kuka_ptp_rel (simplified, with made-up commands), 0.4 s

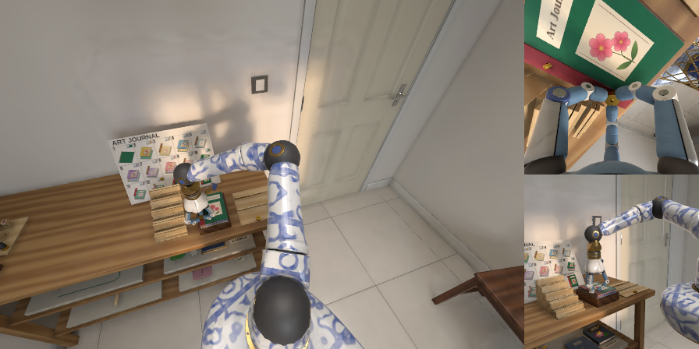R joints -131 -69 -109 102 -72 68 -113, 531 -27 880, 0 -1 -100, -93 36 0, 16, tips 0 -15 133, 14 7 133, -15 9 133. Torso joints 573. Base. Camera 3 98 1601, 55 -46 -70, -65 -76 0

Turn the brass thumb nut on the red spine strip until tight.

PTP_REL {A1 -1.72, A2 3.94, A3 -4.11, A4 0.25, A5 3.51, A6 -4.00, A7 42.57}
GRIP(0.1)
SET_thumb({thumb_x 0.0, thumb_y 11.0, thumb_z -8.1})
SET_index({index_x -14.5, index_y -8.1, index_z -13.9})
SET_middle({middle_x 14.6, middle_y -9.2, middle_z -14.2})
